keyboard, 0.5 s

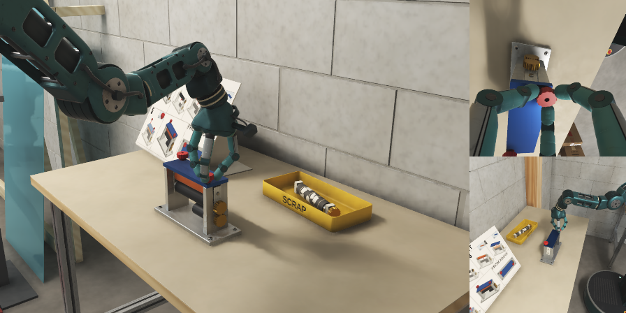R -59 402 1030, -16 98 -6, -92 -18 -36, 23, tips 0 -22 152, 16 10 151, -17 10 151. Base. Camera 552, 0 33 94, 100 0 0

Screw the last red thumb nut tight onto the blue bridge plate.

> s1 e63 x15 thumb 0 2 0 index -2 -2 0 middle 3 -2 -2
